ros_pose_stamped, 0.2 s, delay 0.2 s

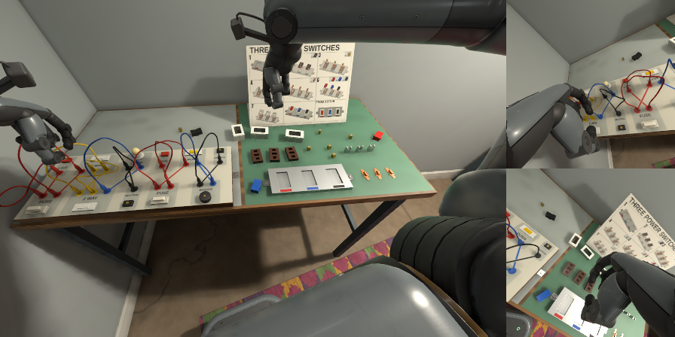R 500 -218 1071, -37 4 -93, 89 -26 -37, 10, tips 17 28 107, 26 65 108, 6 44 75, -13 40 67. L 500 235 1062, -18 -5 -98, -97 -15 18, 10, tips 17 -28 107, 26 -65 109, 6 -44 75, -13 -40 67. Base. Head -20 50. Camera 122 -26 1337, 61 -22 -77, -34 -94 0
right_pose: {position: {x: 0.4996, y: -0.2181, z: 1.0705}, orientation: {x: -0.782, y: -0.595, z: 0.135, w: 0.131}}
right_gripper: {position: 0.0101}
right_thumb: {thumb_x: 0.0171, thumb_y: 0.0276, thumb_z: 0.1073}
right_index: {index_x: 0.0256, index_y: 0.0646, index_z: 0.1085}
right_middle: {middle_x: 0.0056, middle_y: 0.0439, middle_z: 0.0746}
right_ring: {ring_x: -0.0131, ring_y: 0.0404, ring_z: 0.0667}
left_pose: {position: {x: 0.5004, y: 0.2354, z: 1.0623}, orientation: {x: 0.756, y: -0.648, z: -0.051, w: 0.078}}
left_gripper: {position: 0.0097}
left_thumb: {thumb_x: 0.0171, thumb_y: -0.0281, thumb_z: 0.1073}
left_index: {index_x: 0.0256, index_y: -0.0648, index_z: 0.1086}
left_middle: {middle_x: 0.0056, middle_y: -0.0437, middle_z: 0.0746}
left_ring: {ring_x: -0.0131, ring_y: -0.0402, ring_z: 0.0667}
base: {forward: 0.0000, left: 0.0000, turn_left: 0.000}
head: {pan: -0.347, tilt: 0.872}

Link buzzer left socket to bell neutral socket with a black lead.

right_pose: {position: {x: 0.4957, y: -0.2231, z: 1.0752}, orientation: {x: -0.796, y: -0.573, z: 0.152, w: 0.121}}
right_gripper: {position: 0.0104}
right_thumb: {thumb_x: 0.0171, thumb_y: 0.0268, thumb_z: 0.1079}
right_index: {index_x: 0.0255, index_y: 0.0649, index_z: 0.1085}
right_middle: {middle_x: 0.0056, middle_y: 0.0439, middle_z: 0.0747}
right_ring: {ring_x: -0.0133, ring_y: 0.0406, ring_z: 0.0663}
left_pose: {position: {x: 0.5008, y: 0.2384, z: 1.0626}, orientation: {x: 0.743, y: -0.663, z: -0.067, w: 0.070}}
left_gripper: {position: 0.0098}
left_thumb: {thumb_x: 0.0171, thumb_y: -0.0275, thumb_z: 0.1072}
left_index: {index_x: 0.0255, index_y: -0.0648, index_z: 0.1087}
left_middle: {middle_x: 0.0056, middle_y: -0.0437, middle_z: 0.0747}
left_ring: {ring_x: -0.0132, ring_y: -0.0406, ring_z: 0.0667}
